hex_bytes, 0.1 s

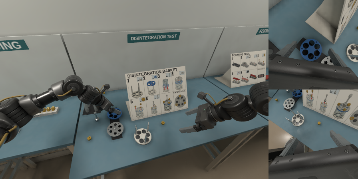R 248 439 337, -52 79 33, 54 0 84, 110. L -131 506 495, 43 81 39, 67 0 -74, 110. Base. Camera 585, 0 59 80, 100 0 0

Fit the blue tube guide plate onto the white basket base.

8008008008008008000007C27FC854800800800000800800800
